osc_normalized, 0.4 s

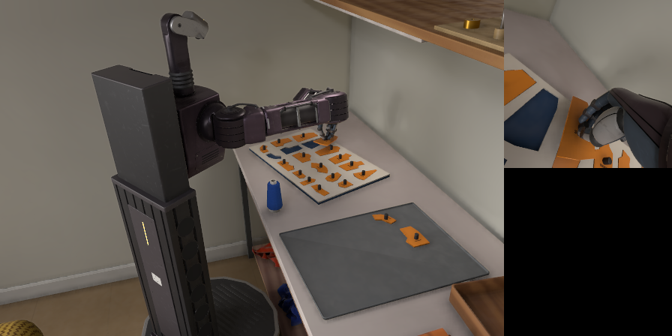R 590 -111 64, 0 0 -100, 92 -38 1, 4, tips 12 31 104, 20 48 105, 5 48 105, -8 36 47, -19 35 43. Base. Camera -646 -954 782, 61 62 -49, 68 -73 -8

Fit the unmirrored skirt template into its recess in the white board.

[0.057, 0.317, -0.071, -0.002, 0.008, -0.279, 1.00, 0.000, 0.000, 0.000, 0.000, 0.000, 0.000, 0.000, 0.000, 0.000, 0.000, 0.000, 0.000, 0.000, 0.000, 0.000, 0.000, 0.000, 0.000]
